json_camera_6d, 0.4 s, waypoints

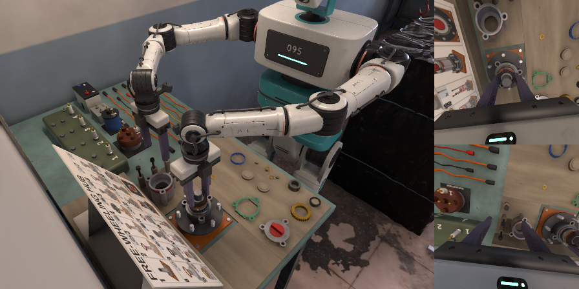R -201 17 947, -1 73 68, 72 48 -50, 85. L -55 149 823, -1 73 68, 73 -46 50, 45. Base. Camera 1602, 1 -73 -68
{"right": {"position": [-0.201, 0.017, 0.947], "rotation": [0.692, -0.489, 0.531, 0.722, 0.478, -0.501], "gripper": 0.085}, "left": {"position": [-0.055, 0.149, 0.823], "rotation": [-0.678, -0.504, 0.534, 0.735, -0.458, 0.501], "gripper": 0.045}, "base": [0.000, 0.000, 0.000]}

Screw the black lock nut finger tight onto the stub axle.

{"right": {"position": [-0.201, 0.017, 0.947], "rotation": [0.692, -0.489, 0.531, 0.722, 0.478, -0.501], "gripper": 0.085}, "left": {"position": [-0.054, 0.150, 0.824], "rotation": [0.123, -0.676, 0.727, 0.992, 0.089, -0.084], "gripper": 0.037}, "base": [0.000, 0.000, 0.000]}
